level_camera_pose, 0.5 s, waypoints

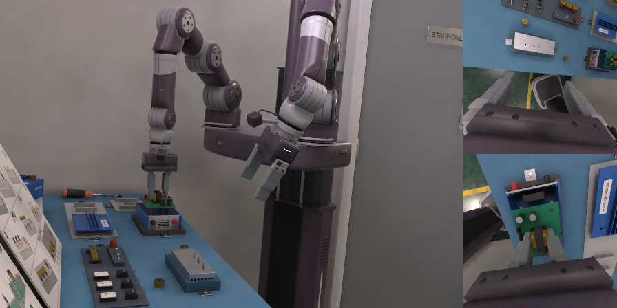R -190 339 1487, 0 100 1, -94 0 -35, 30. L 67 215 1124, -42 90 12, -27 -25 93, 94. Base. Camera 431, 1 14 99, 100 -7 0
R453585622500600501406500465030 L517554531458590512473475593094 B500500500

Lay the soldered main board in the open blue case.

R453588622500600500406500465000
